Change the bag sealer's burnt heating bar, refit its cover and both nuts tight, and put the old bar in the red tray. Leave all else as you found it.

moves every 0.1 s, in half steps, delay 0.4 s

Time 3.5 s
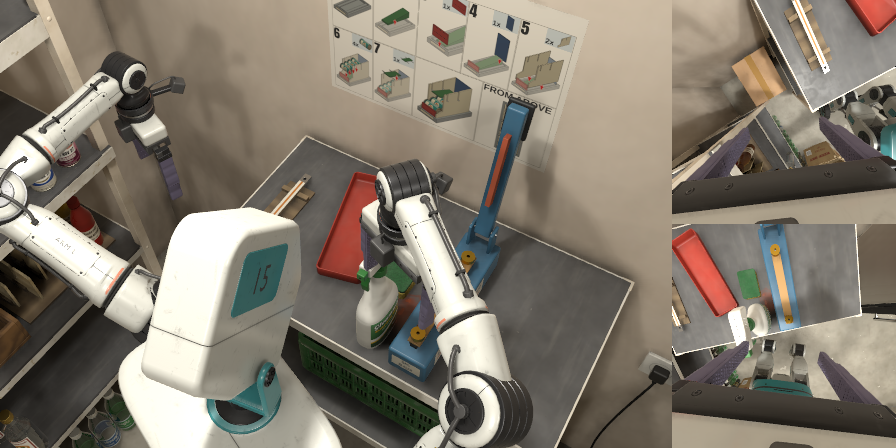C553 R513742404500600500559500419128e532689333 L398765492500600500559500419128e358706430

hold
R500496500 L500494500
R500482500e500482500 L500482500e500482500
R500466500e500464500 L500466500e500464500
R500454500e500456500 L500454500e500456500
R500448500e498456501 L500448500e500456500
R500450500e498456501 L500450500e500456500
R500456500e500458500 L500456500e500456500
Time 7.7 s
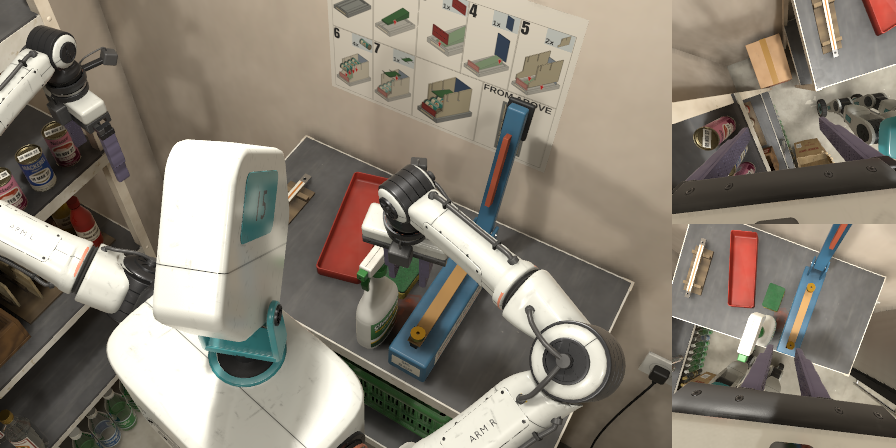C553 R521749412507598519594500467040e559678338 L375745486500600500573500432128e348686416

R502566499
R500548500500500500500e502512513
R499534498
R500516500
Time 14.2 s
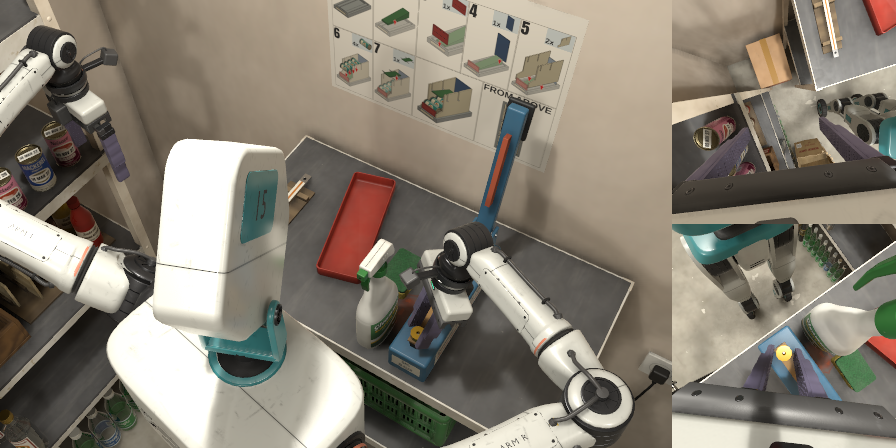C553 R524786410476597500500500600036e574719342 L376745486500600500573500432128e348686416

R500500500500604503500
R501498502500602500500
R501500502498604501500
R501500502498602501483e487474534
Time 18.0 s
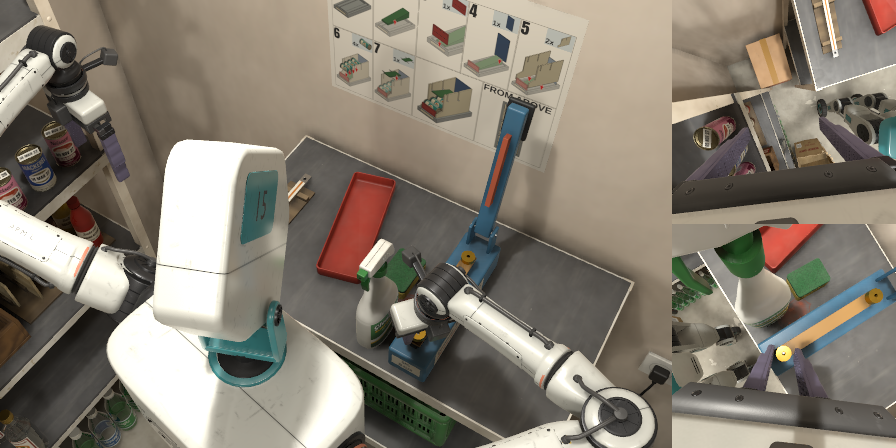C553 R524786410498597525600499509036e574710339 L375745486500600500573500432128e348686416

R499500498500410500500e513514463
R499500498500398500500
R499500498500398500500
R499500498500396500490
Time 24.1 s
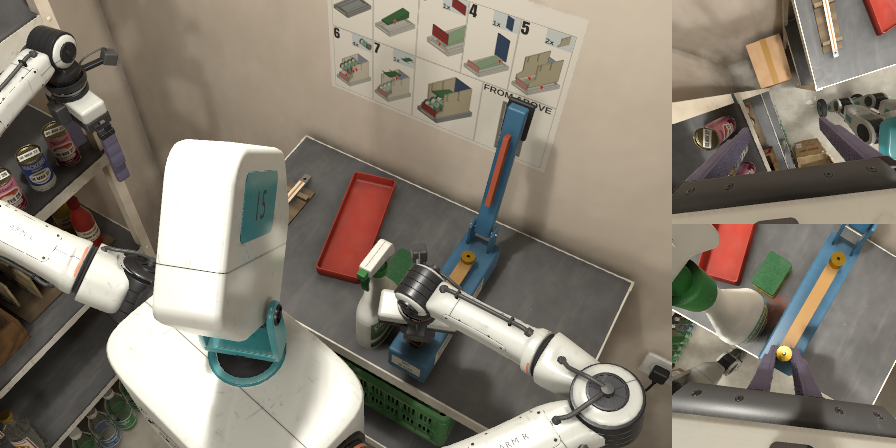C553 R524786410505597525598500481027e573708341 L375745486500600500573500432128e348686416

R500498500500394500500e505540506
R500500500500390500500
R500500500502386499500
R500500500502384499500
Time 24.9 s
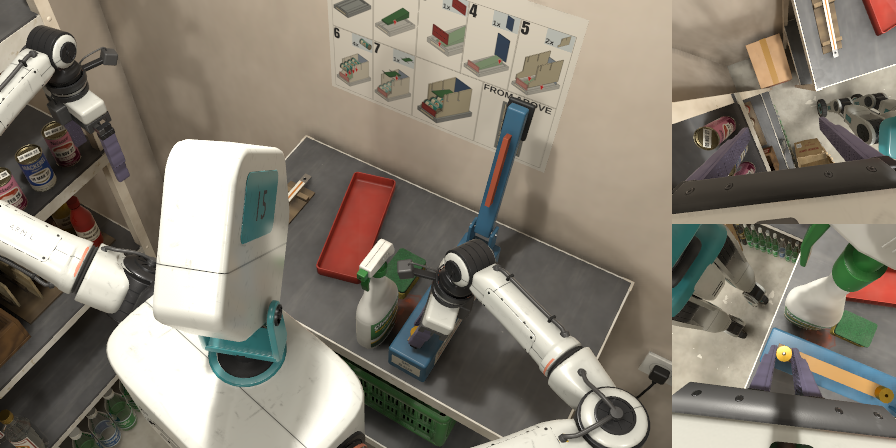C553 R524786409475597502512501599027e574720343 L375745486500600500573500432128e348686416

R500500500502564499500e514486465
R500500500502604499500
R500500500502616499500
R501500502500616500500
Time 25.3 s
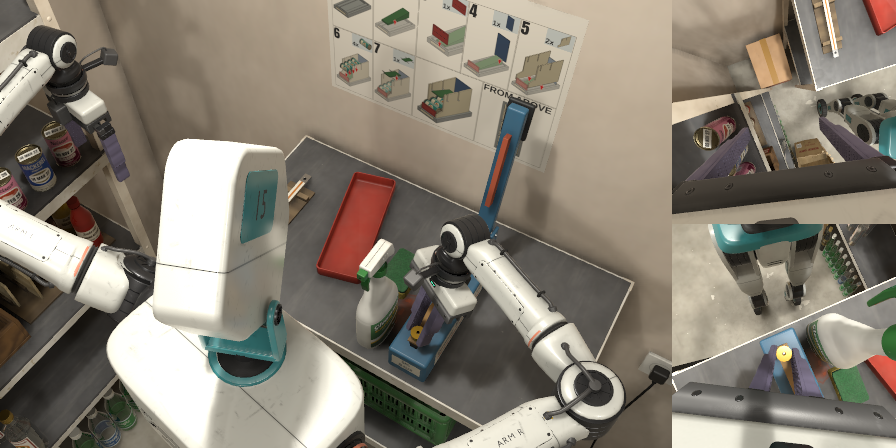C553 R524786410477597489457500590037e572721349 L375745486500600500573500432128e348686416

R500500503500612503500e509482464
R500500500501608502500
R500500500500606500500
R501500502498604501500
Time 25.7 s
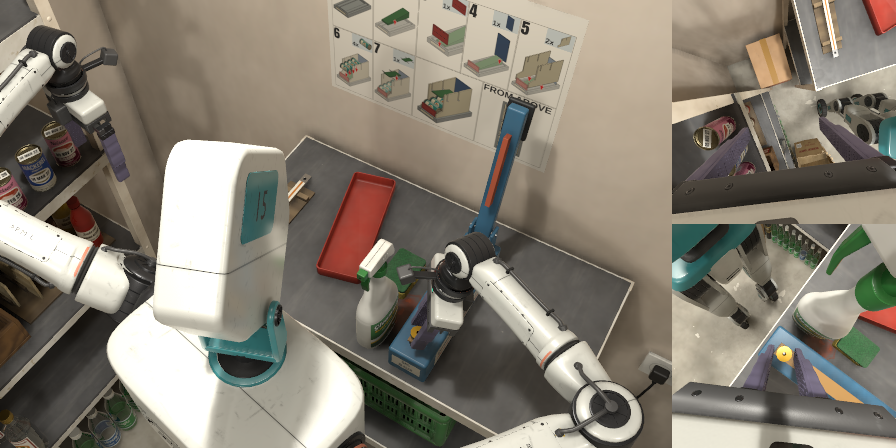C553 R524786409477597508531500595037e576719337 L376745486500600500573500432128e348686416

R501500502498604501500e490476524
R500500500498602501482
R500500500500578500500
R500500500500542500500
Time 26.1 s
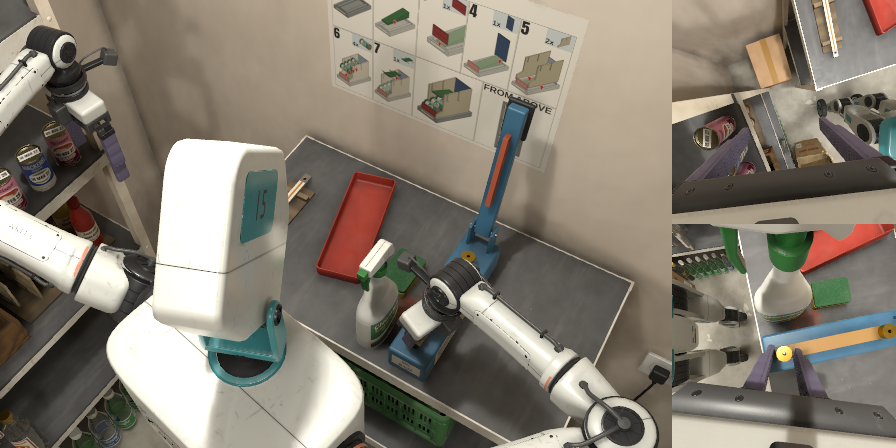C553 R524786410490597523590499543037e576715335 L375745486500600500573500432128e348686416

R502500499500488500500
R497500500500434503500e513508466
R497500500500406503500
R499500498500400500500
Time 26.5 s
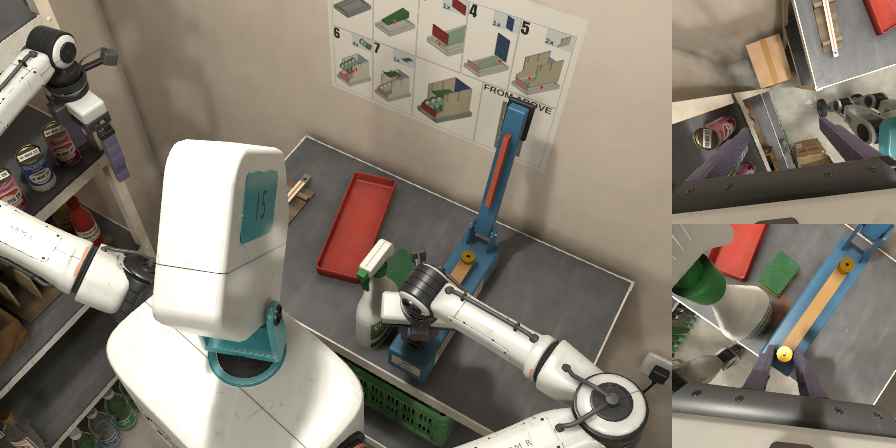C553 R524786410506597524598499480031e574711342 L375745486500600500573500432128e348686416

R499500498500398500490
R499500498500394500500
R500500500500392500500e499516513
R500500500500390500500
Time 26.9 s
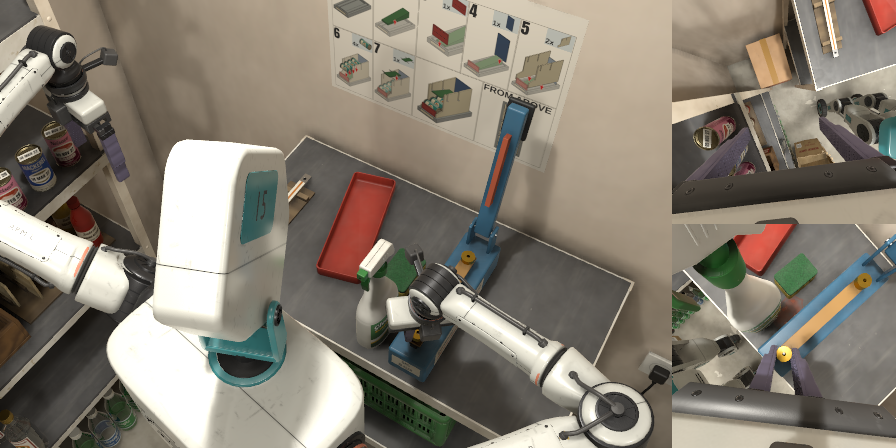C553 R524786410495597524598500520026e575713336 L375745486500600500573500432128e348686416

R500500500500386500500
R500500500502382499500e483510552
R500500500502384499510
R500500500500418500500
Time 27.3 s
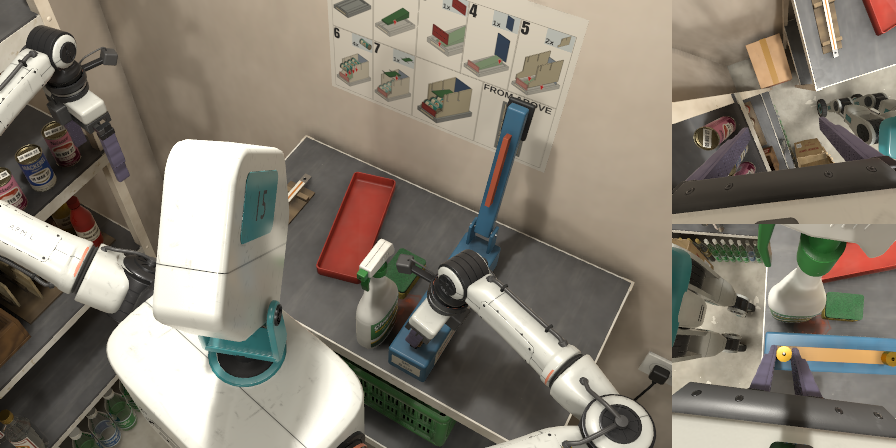C553 R524786410478597511545500589026e576719338 L375745486500600500573500432128e348686416

R500500500501466502500
R500500500503528500500e507492483
R500500500502584499500
R501498502500612500500
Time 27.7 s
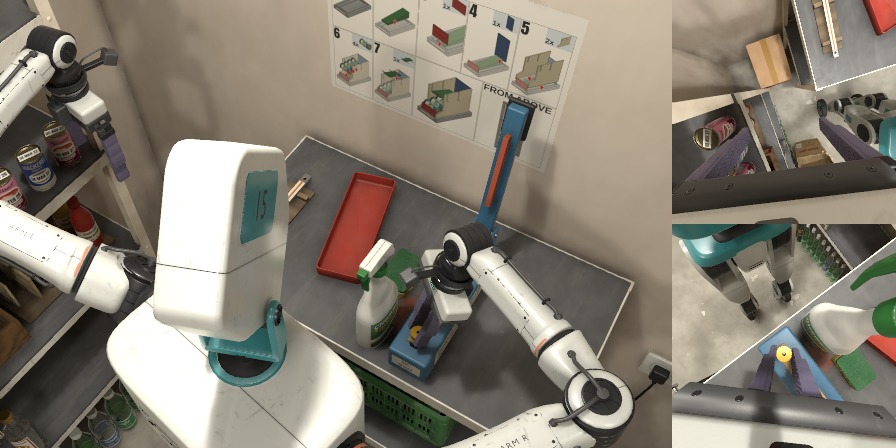C553 R524786409476597492470501595026e572720347 L375745486500600500573500432128e348686416

R501500502500618500500e518484446
R501500502500616500500
R500500500500610500500
R500500500498606501500
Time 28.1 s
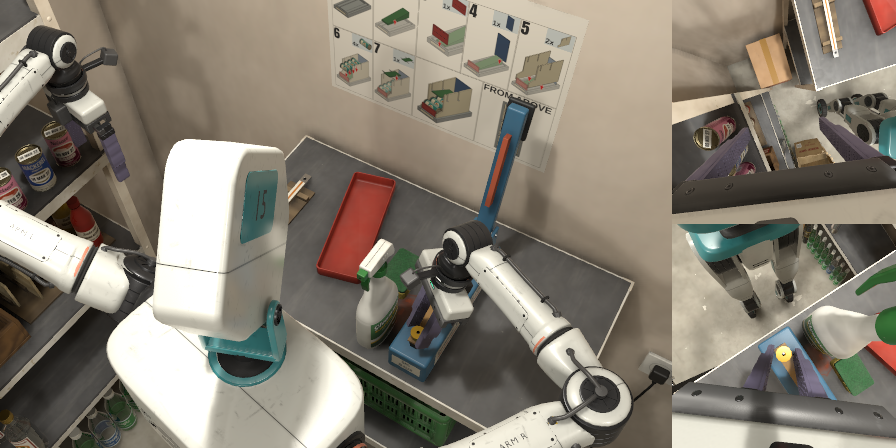C553 R524786409475597499495500600036e575720341 L375745486500600500573500432128e348686416

R500500500498604501500e497474500
R501500502498604501500
R501500502500604500500
R500500500500596500483
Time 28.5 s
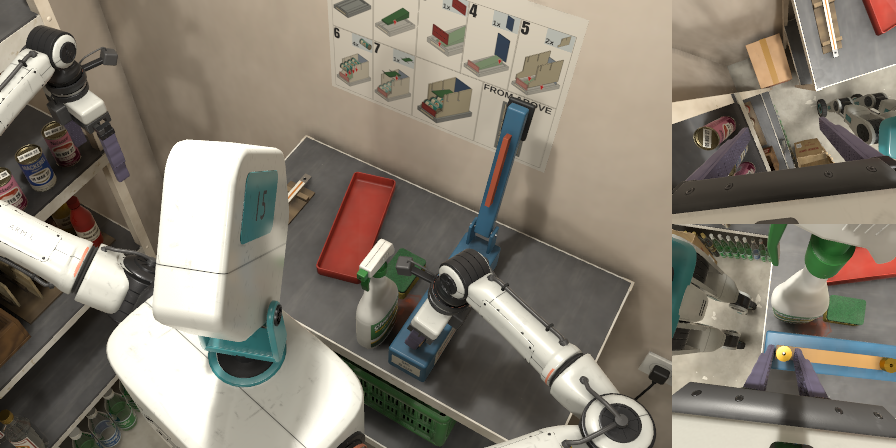C553 R524786410482597517565499576036e576717335 L375745486500600500573500432128e348686416

R500500500501564502500
R500500500501530502500
hold
hold
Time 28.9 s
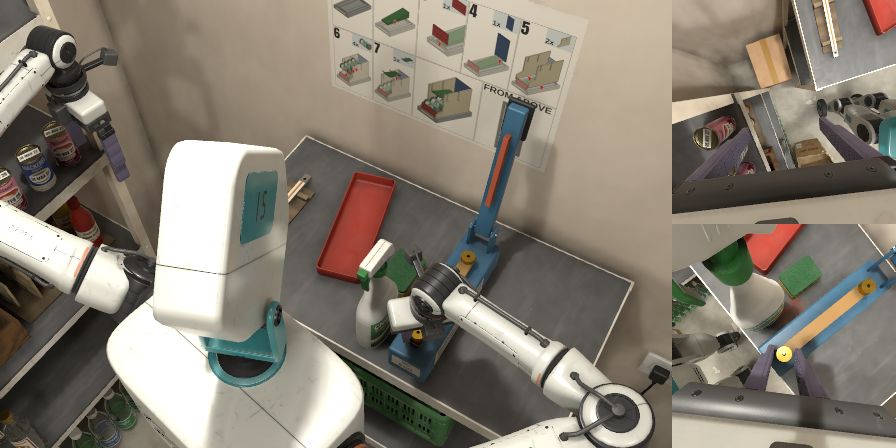C553 R524786410499597525600499507036e575712338 L375745486500600500573500432128e348686416

hold
hold
R500500500500500500490
hold
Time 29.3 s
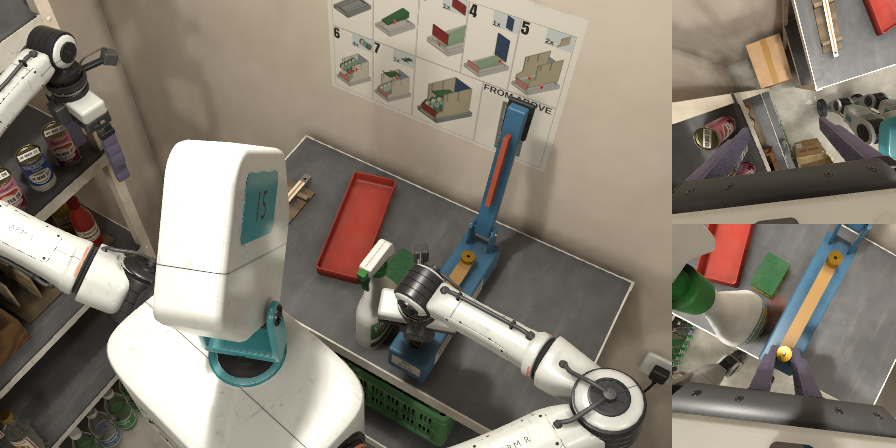C553 R524786410506597525597500477027e574711341 L376745486500600500573500432128e348686416

hold
R498500501498458501500
R497500500498414501500e513510463
R497500500500398500500
R499500498500398500500
R499500498500396500500
R499500498502394499500
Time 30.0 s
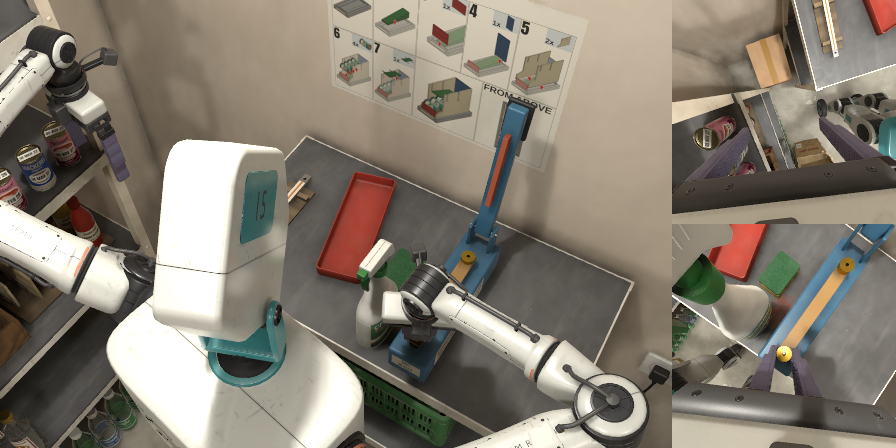C553 R524786410500597525600500499027e574711340 L375745486500600500573500432128e348686416

R500500500502392499500e497514520
R500500500500388500500
R500500500500384500500
R500500500503382500500e481508553
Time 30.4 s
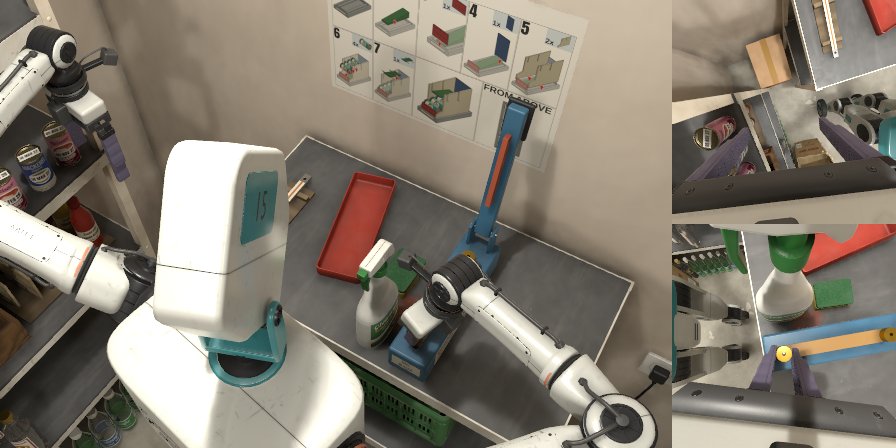C553 R524786410483597517572500570027e576715335 L375745486500600500573500432128e348686416

R500500500503394500510
R500500500502436499500
R500500500502490499500
R500500500503552500500
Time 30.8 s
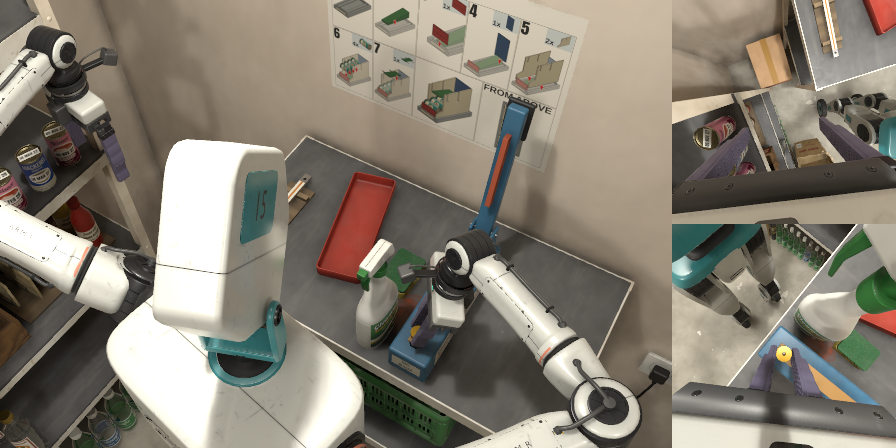C553 R524786409475597498494501600027e574719342 L375745486500600500573500432128e348686416

R500500500501598502500e522490445
R501500502500616500500
R501500502500618500500
R498500501500614500500
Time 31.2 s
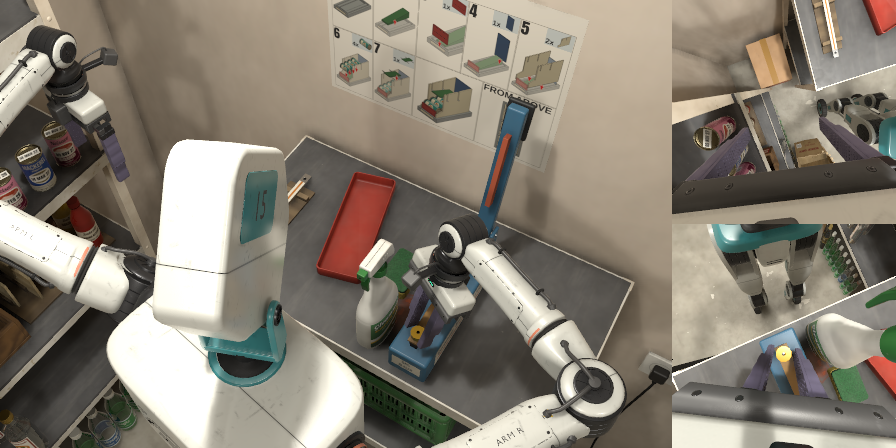C553 R524786409476597493472500596037e573720347 L375745486500600500573500432128e348686416

R501500502500608500500e506480474
R501500502501604502500
R500500500498604501500
R500500500498604501500e491474521
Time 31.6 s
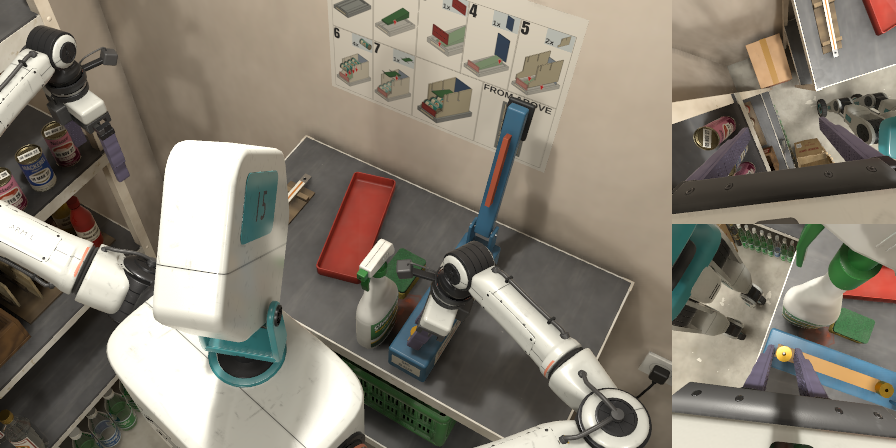C553 R524786410478597512547500588037e576718338 L375745486500600500573500432128e348686416

R501500502500604500500
R500500500500586500482
R500500500500548503500
R500500500500498503500
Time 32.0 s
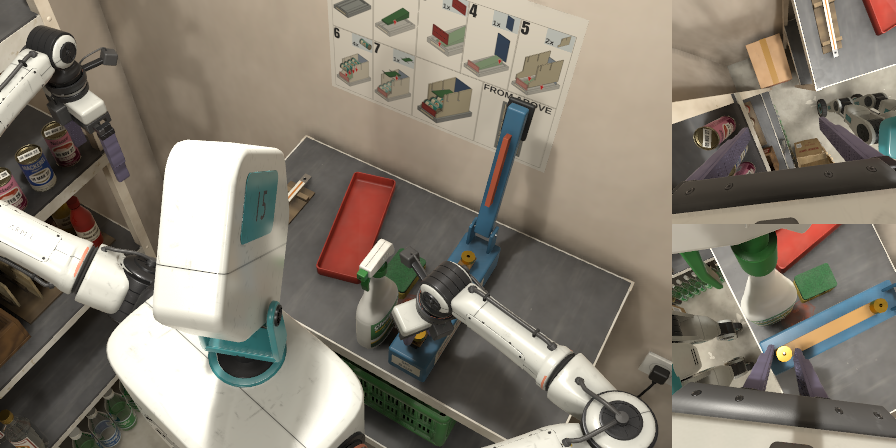C553 R524786410496597525598500519037e575712337 L375745486500600500573500432128e348686416

R497500500500444500500e508506477
R497500500500410500500
R499500498500400500500
R499500498500398500500
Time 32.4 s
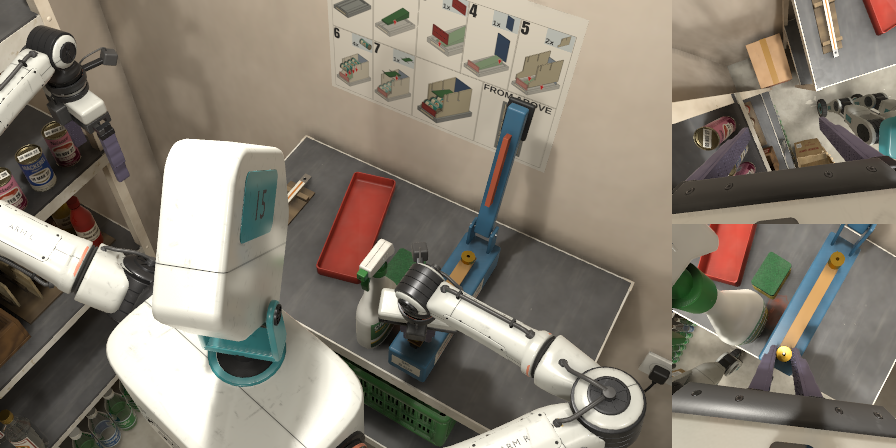C553 R524786410504597525599500483027e574710341 L375745486500600500573500432128e348686416

R499500498500396500500
R499500498500394500500e498514514
R499500498500390500500
R499500498502384499500
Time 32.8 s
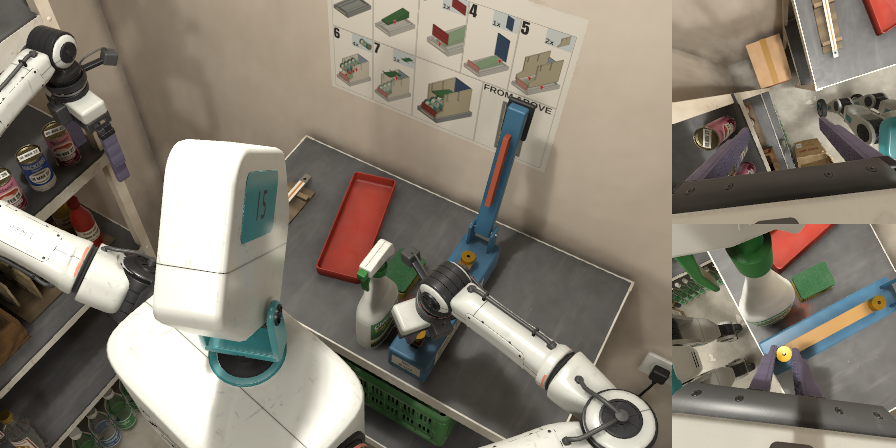C553 R524786410487597521585500552027e576714335 L375745486500600500573500432128e348686416

R499500498502382499500e485514550
R500500500502382499510
R500500500502410499509
R500500500501454502500
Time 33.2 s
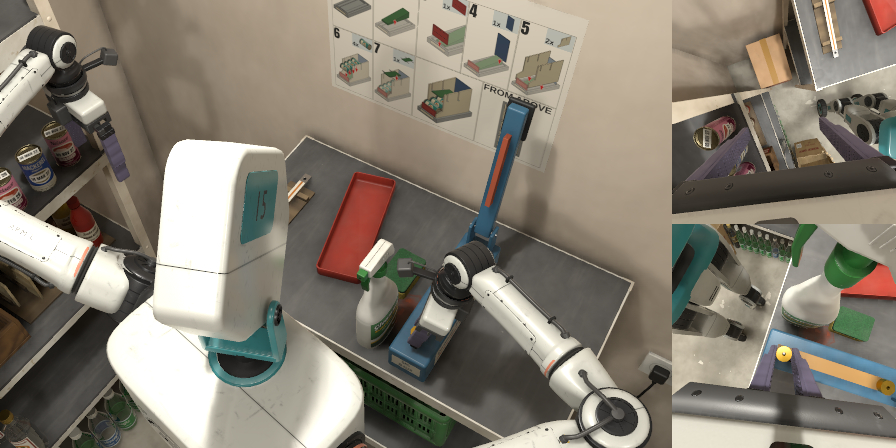C553 R524786410475597504518500598027e575718340 L375745486500600500573500432128e348686416

R500500500501516502500e505496489
R501500502502576499500
R503500500502608499500e521486443
R500502500500618500500
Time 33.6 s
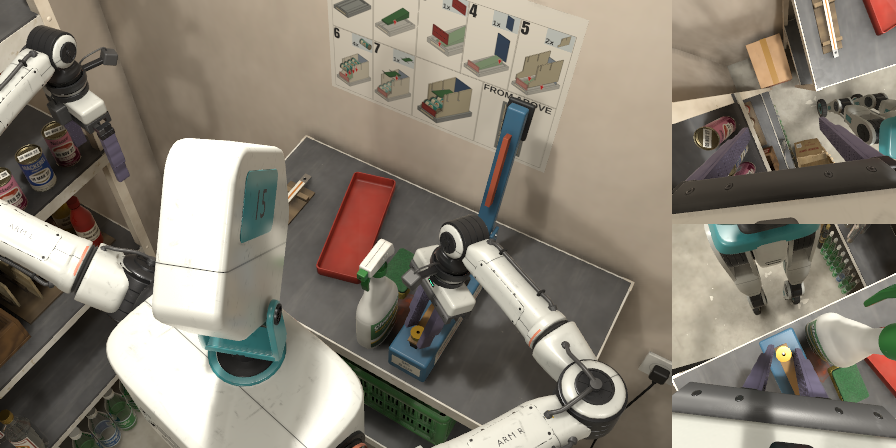C553 R523786409477597488455500590036e571720349 L375745486500600500573500432128e348686416

R500498503500616500500
R501498502500610500500e507480468
R500500500500608500500
R500502500498606501500e498474497
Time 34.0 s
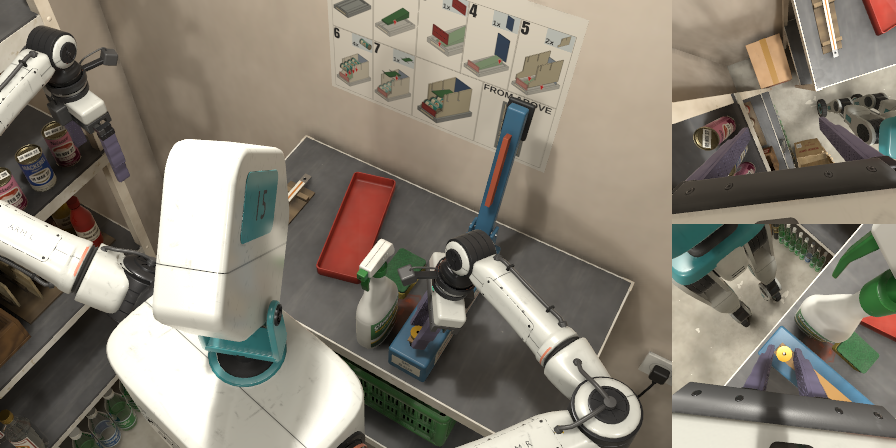C553 R524786409476597506525500597036e575718339 L376745486500600500573500432128e348686416

R501500502500604503500
R501498502500602500500
R502500499500600500483
R500500500501572502500
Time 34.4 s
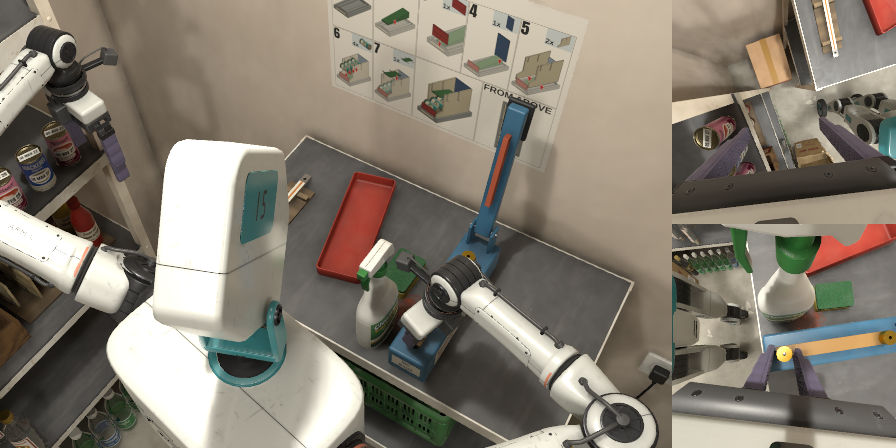C553 R524786410489597522588499548036e576713335 L375745486500600500573500432128e348686416

R500500500500532503500
R500500500498476501500e501498492
R500500500500428500500
R498500501500404500500
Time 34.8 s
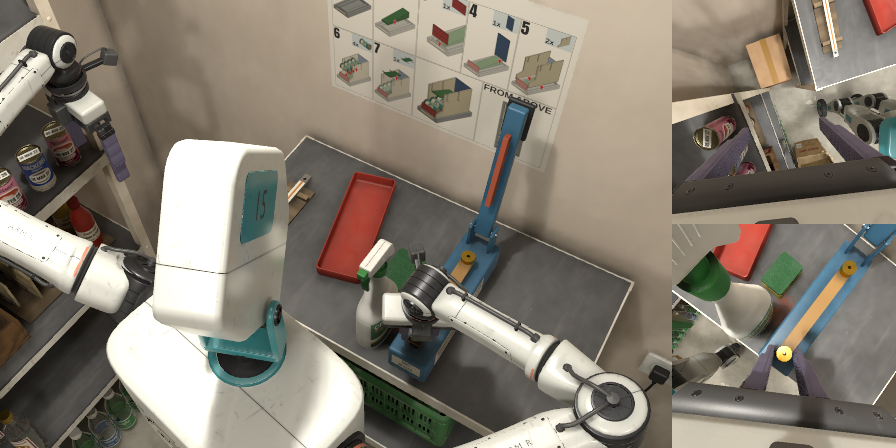C553 R524786410505597525598500482036e574709341 L375745486500600500573500432128e348686416

R498500501500398500500
R497500500500396500500
R497500500500394500500e502518503
R497500500500392500500
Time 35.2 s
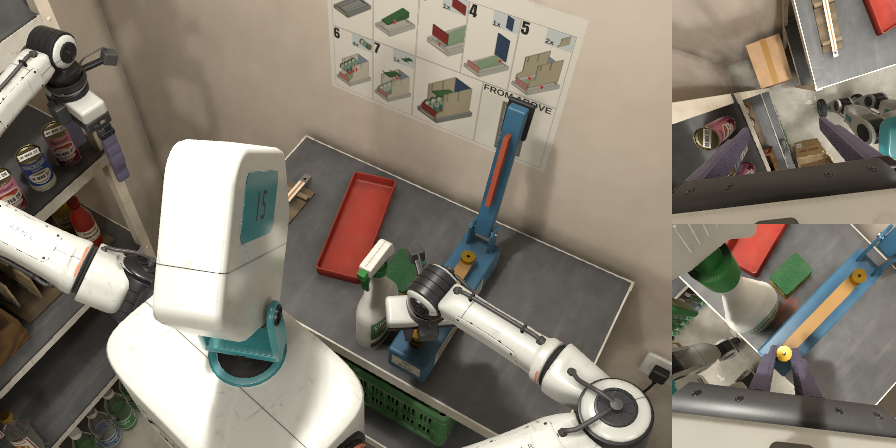C553 R524786410494597524597500523027e575711336 L375745486500600500573500432128e348686416

R497500500502388499500
R499500498503384500500e487512544
R499500498500382500500
R499500498502388499510
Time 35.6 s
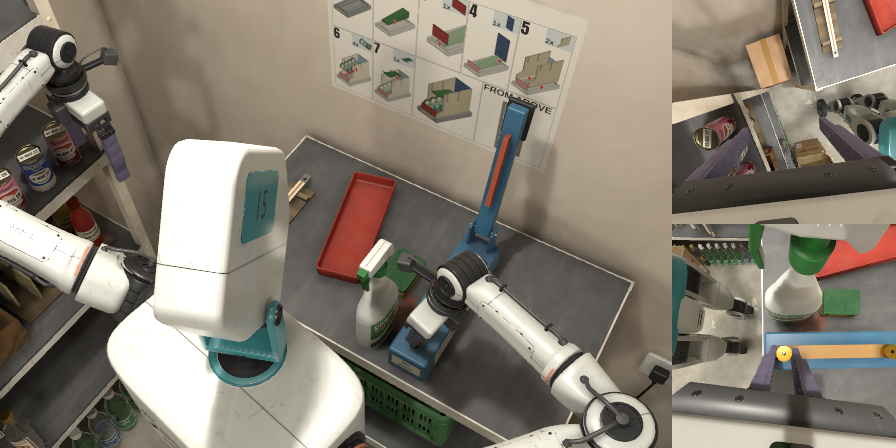C553 R524786410478597512551501586027e576716337 L375745486500600500573500432128e348686416

R500500500503426500509
R500500500501468502500
hold
R500502500
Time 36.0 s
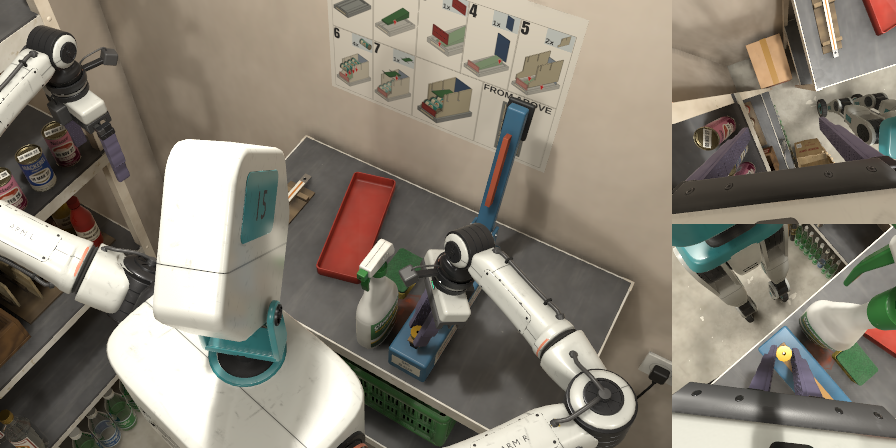C553 R524786409477597491467501595027e572719348 L375745486500600500573500432128e348686416

R500502500502500499500
hold
hold
hold
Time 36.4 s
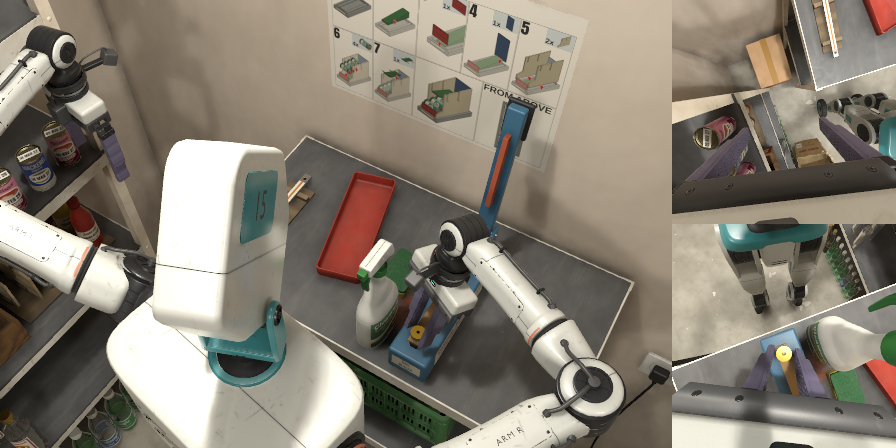C553 R524786409477597488454500589036e571720349 L375745486500600500573500432128e348686416

R500500500500550500500e510490476
R501498502500600500500
R501498502500616500500
R500500500500616500500e515482450
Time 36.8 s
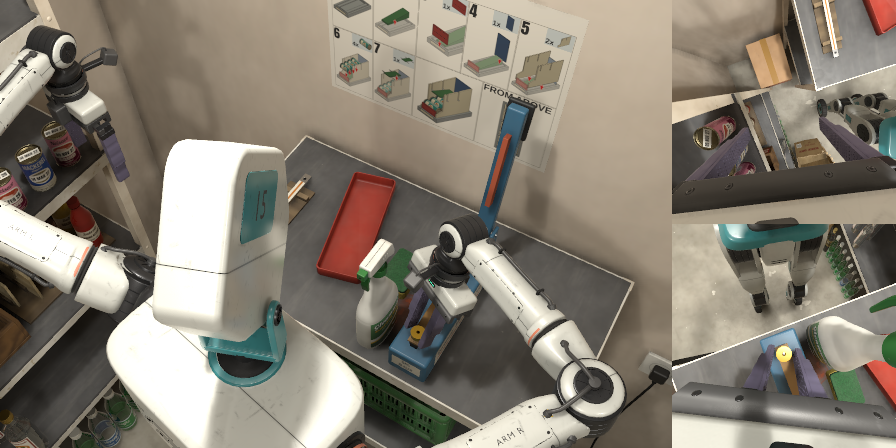C553 R524786409478597489454500589036e571720349 L375745486500600500573500432128e348686416

R498500501498614501500
R500498503498610501500
R501500502500606500500e501474484
R502500499500604500500
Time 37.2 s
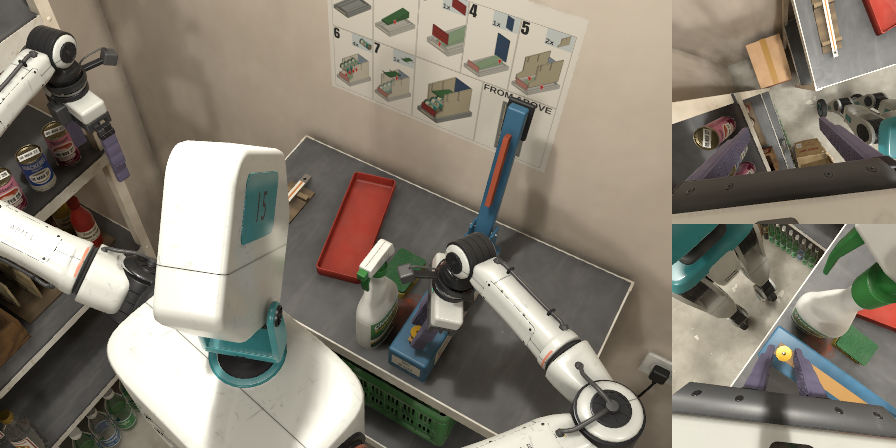C553 R524786410476597506522499598036e575718341 L376745486500600500573500432128e348686416

R502500499498604501500
R500500500500604503500
R500500500501592502483
R501500502500556500500e489482525
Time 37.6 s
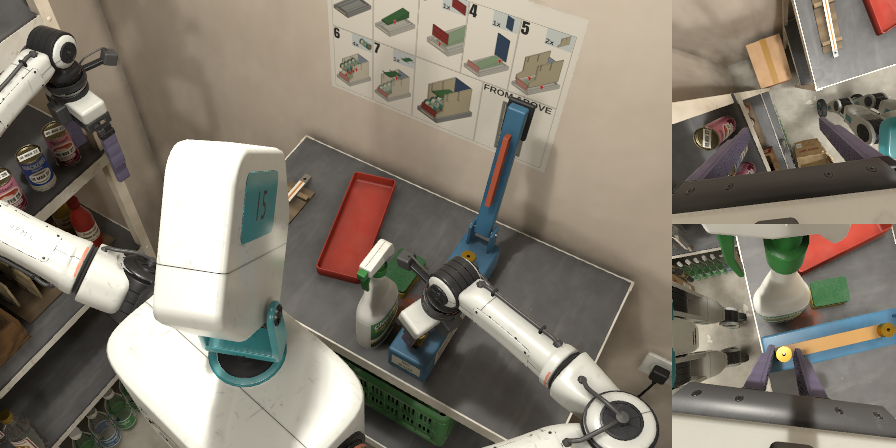C553 R524786410488597522587499550036e576713335 L376745486500600500573500432128e348686416

R500500500500510500500
R500500500498456501500
R499500498498414501500
R499500498500400500500
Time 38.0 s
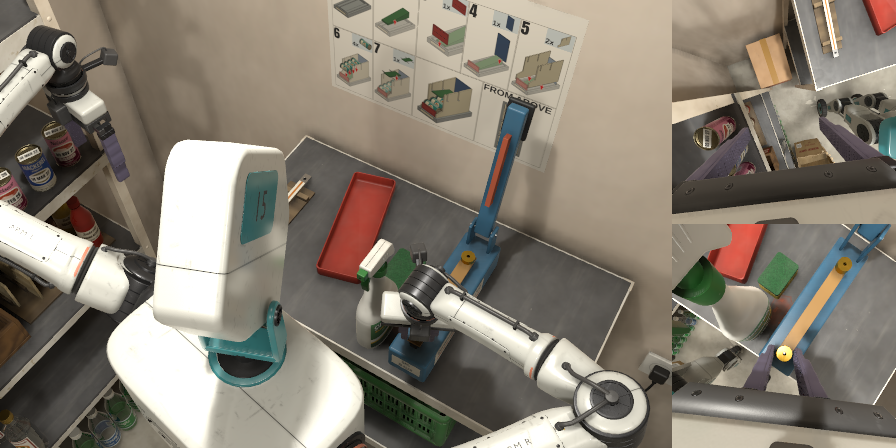C553 R524786410505597525598500480030e573708341 L375745486500600500573500432128e348686416

R499500498500398500500
R499500498500396500490e504516495
R499500498502394499500
R499500498502390499500
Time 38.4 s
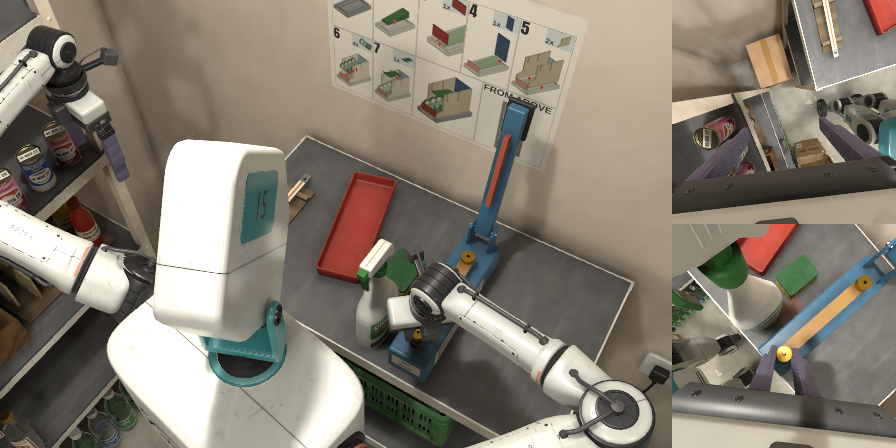C553 R524786410492597524595500531027e575711335 L375745486500600500573500432128e348686416

R500500500502386499500
R500500500502384499500e487512547
R500500500502382499500
R502500499502402499510
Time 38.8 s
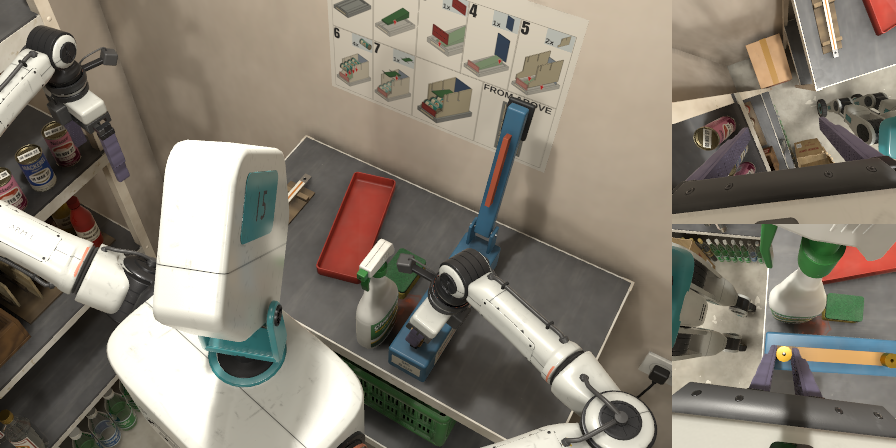C553 R524785410477597510543501590027e576716337 L375745486500600500573500432128e348686416

R500500500503446500509
R500500500502502499500e500492497
R501500502502564499500e514490465
R501500502500604500500
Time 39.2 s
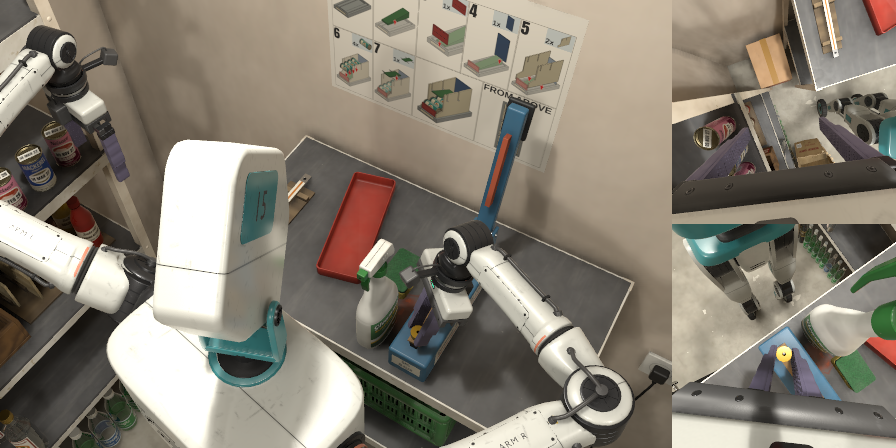C553 R524785409477597490463501593027e572719348 L375745486500600500573500432128e348686416

R500502500501616502500e518486446
R500500500500616500500
R500498503500612500500
R501500502500608500500
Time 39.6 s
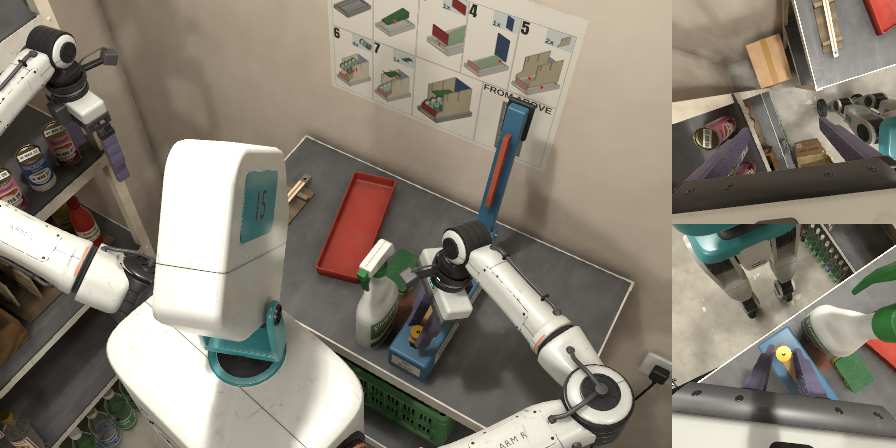C553 R524785410476597497487500599036e573718346 L375745486500600500573500432128e348686416

R500500500500606503500e497472492
R500500500500604503500
R500500500498602501500
R500500500500602500483
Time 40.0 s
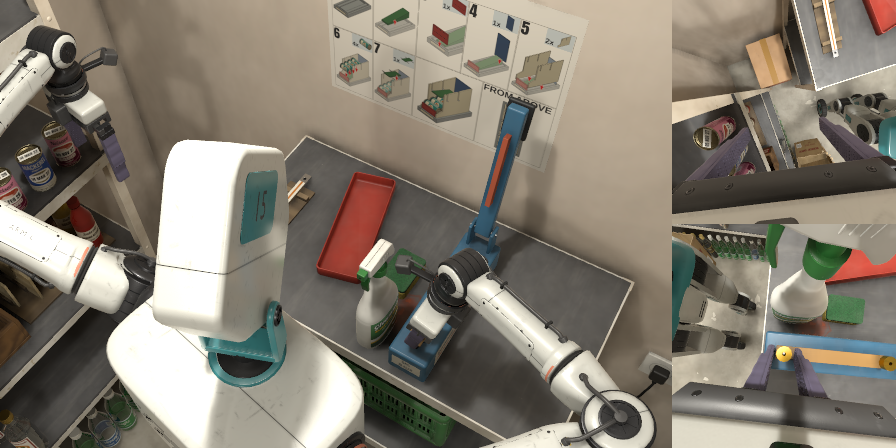C553 R524785410482597517567499574036e576715336 L375745486500600500573500432128e348686416

R503500500500580500500
R500500500500542500500
R500500500500488500500
R498500501498436501500e512510472
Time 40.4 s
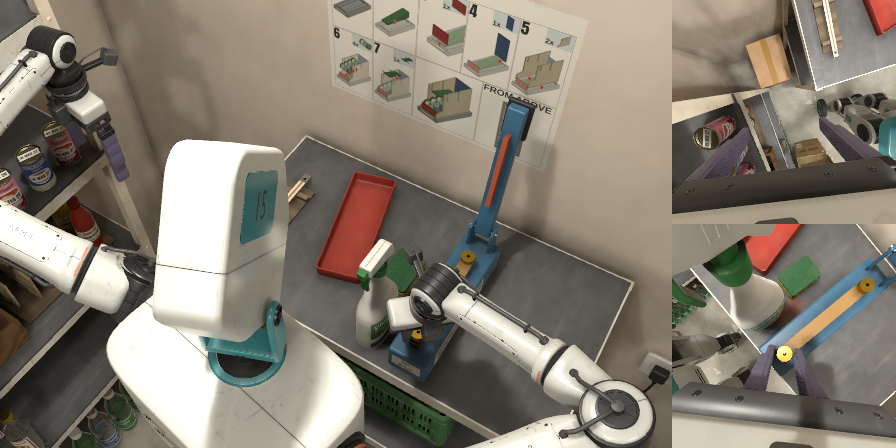C553 R524785410501597525600500496036e574708339 L375745486500600500573500432128e348686416

R498500501498408501500
R497500500500400500500
R497500500501400502490
R499500498500400500500e503516498
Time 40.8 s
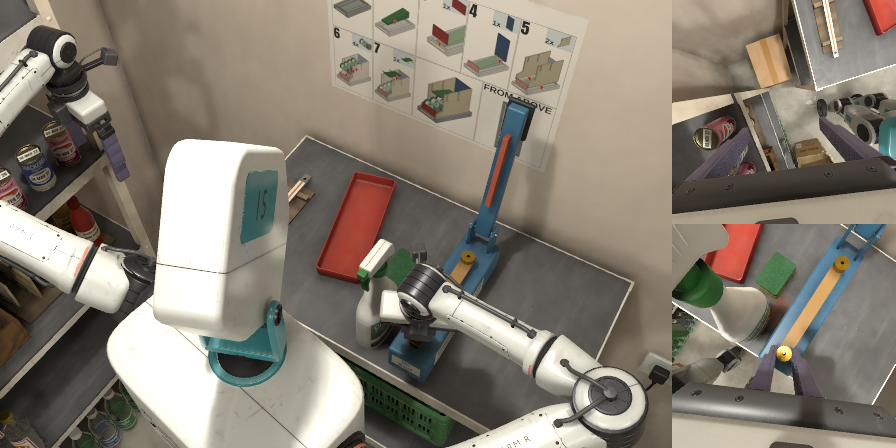C553 R524786410503597525600499492026e573708340 L375745486500600500573500432128e348686416

R500500500500400500500
R500500500500400500500
R500500500502400499500
R500500500502400499500e488508541
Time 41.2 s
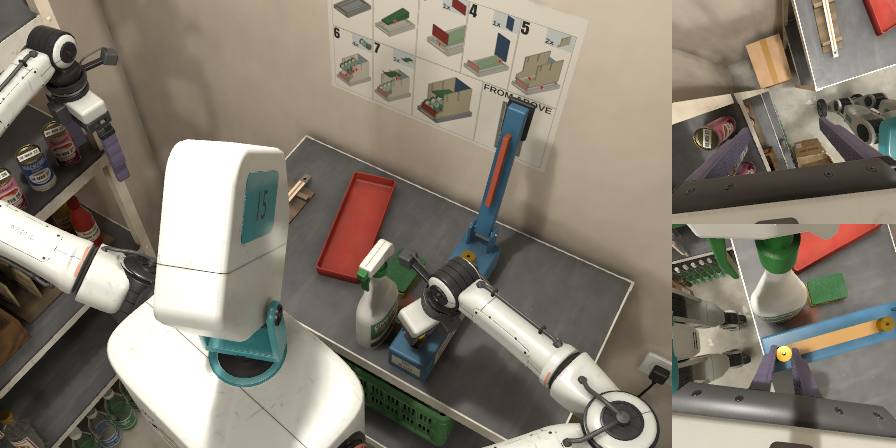C553 R524785410483597518572500569026e576713335 L376745486500600500573500432128e348686416

R499500498502400499500
R500500500502400499500
R500496500500426500500
R500494500500466500500
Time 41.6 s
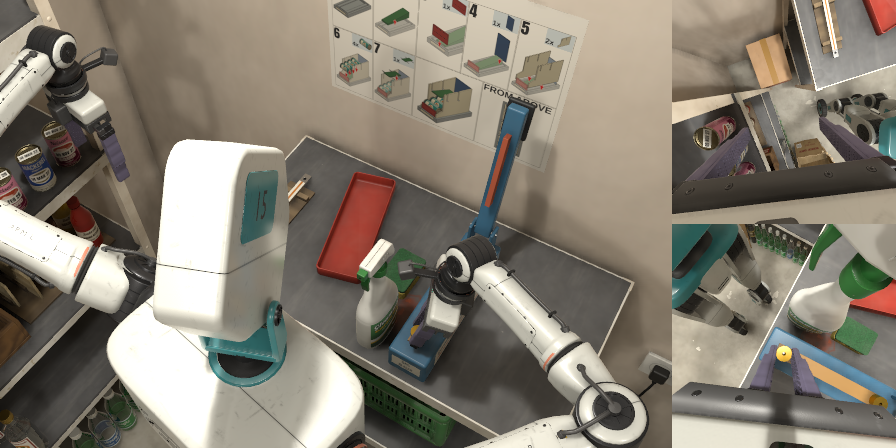C553 R524785410475597501505500600026e574717342 L376745486500600500573500432128e348686416

R500492500
hold
hold
R500498500
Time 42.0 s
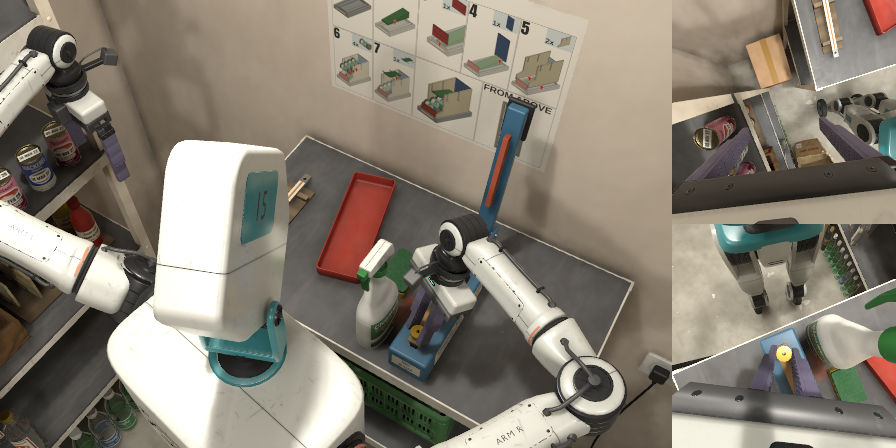C553 R524785409478597488454501589026e571718350 L375745486500600500573500432128e348686416

R502480499500502500500e499482498
R506466498500508500500
R533482491500534500500
R563508484500562500500
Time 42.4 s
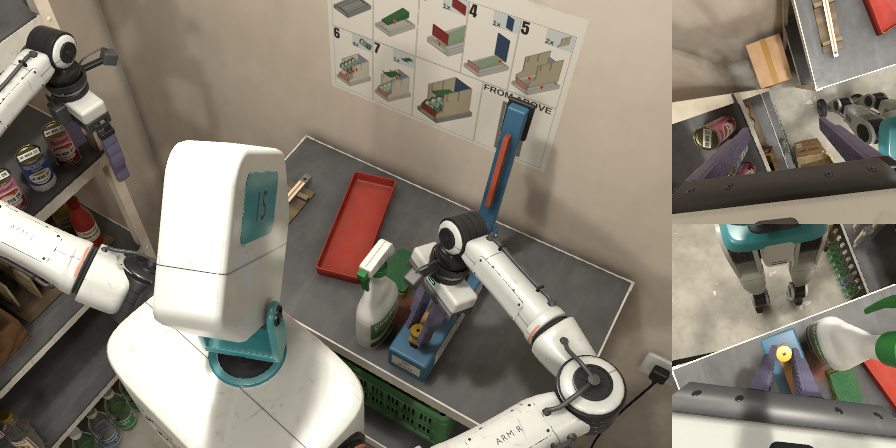C553 R524784409478597488454500589026e571718350 L375745486500600500573500432128e348686416

R582530480501580502500
R588544479500586500500e525514408
R591548479500588500500e517510414
R592544481500588500500
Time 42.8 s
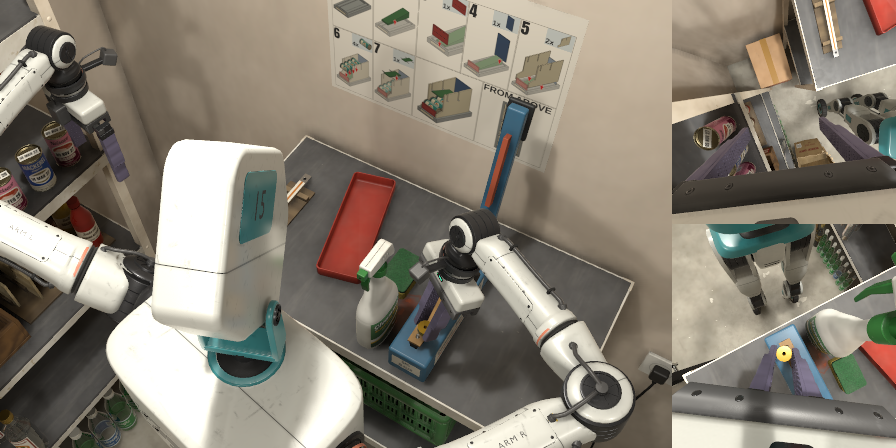C553 R531781408476597495478500598026e574716341 L375745486500600500573500432128e348686416

R592546478500588500500
R591548476499586498500
R582552480499576498500
R567556484500562500500
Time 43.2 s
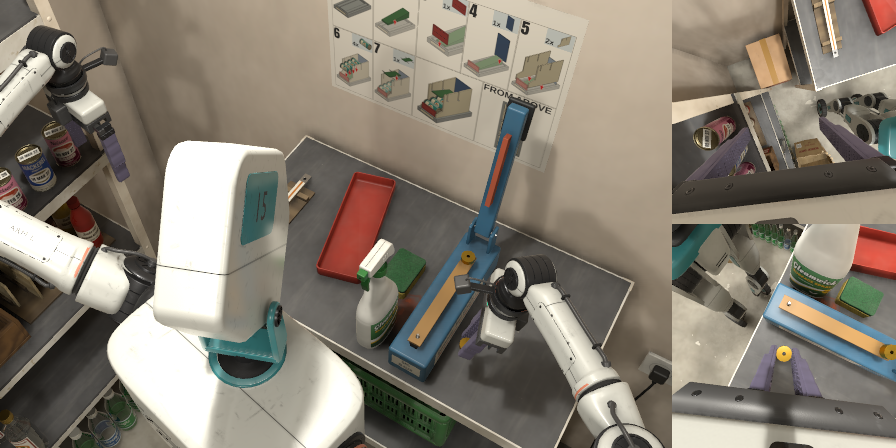C553 R548790404476597509536500593026e578719326 L375745486500600500573500432128e348686416

R537552490500538500500e499512486
R512542496
R501524502
R500512500500500500514
